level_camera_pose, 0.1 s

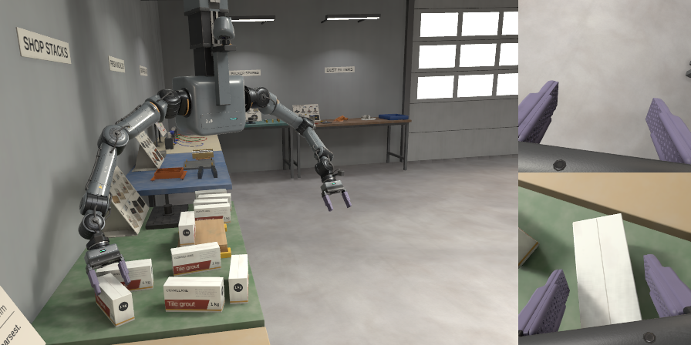R -473 591 1113, 42 75 -51, -77 0 -64, 80. L 355 579 1775, 27 79 -56, -90 0 -43, 94. Base. Camera 688, -1 22 98, 100 4 0
R382648528542575449423500436080 L589645694527579444410500457094 B500500500

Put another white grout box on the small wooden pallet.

R382653528542575449423500436080
